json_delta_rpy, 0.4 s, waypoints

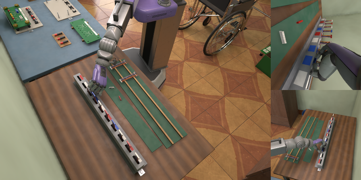R 576 573 858, 71 0 -71, 3 100 3, 5, tips 17 30 104, 18 65 105, 6 36 86, -9 32 78, -18 32 70. Base. Camera 649 1097 1593, -30 -50 -81, -90 43 7

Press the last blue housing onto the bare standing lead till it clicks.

{"arm": {"position": {"x": -0.1, "y": -0.1, "z": 0.1}, "grip": 0.00, "thumb": {"thumb_x": 0.0, "thumb_y": 2.7, "thumb_z": -1.2}, "index": {"index_x": 1.0, "index_y": -4.0, "index_z": -2.1}, "middle": {"middle_x": 0.1, "middle_y": -3.2, "middle_z": -5.9}, "ring": {"ring_x": 0.1, "ring_y": -1.6, "ring_z": -5.8}, "little": {"little_x": 1.5, "little_y": -1.2, "little_z": -5.7}}, "base": {"forward": 0.0, "left": -0.1, "turn_left": 0.0}}
